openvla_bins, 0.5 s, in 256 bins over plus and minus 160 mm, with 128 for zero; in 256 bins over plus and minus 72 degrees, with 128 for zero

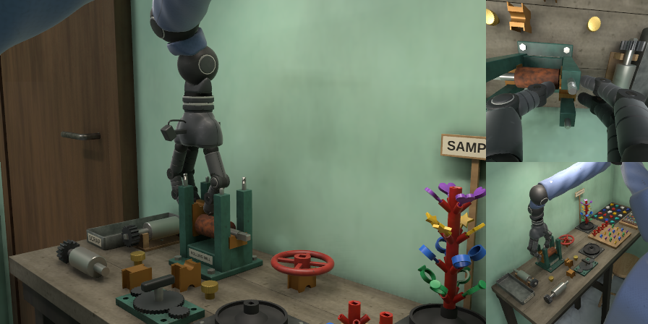R -86 76 1034, 0 98 18, -68 -13 72, 38, tips 0 -31 177, 15 29 178, -15 29 178. Camera 1172, -1 -99 -15

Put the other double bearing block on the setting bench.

128 128 128 128 128 128 39 128 135 128 128 121 128 128 125 128
